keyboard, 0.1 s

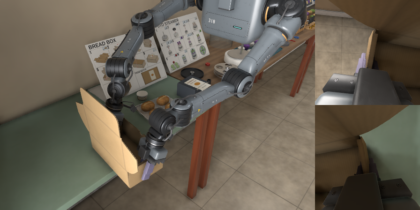R -200 691 802, -29 93 -24, -64 -1 77, 13. L -37 696 611, -29 93 -23, -64 -1 77, 14. Camera 1520, 1 56 83, 100 -1 0

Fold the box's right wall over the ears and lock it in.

R> f3 x3 L> x4
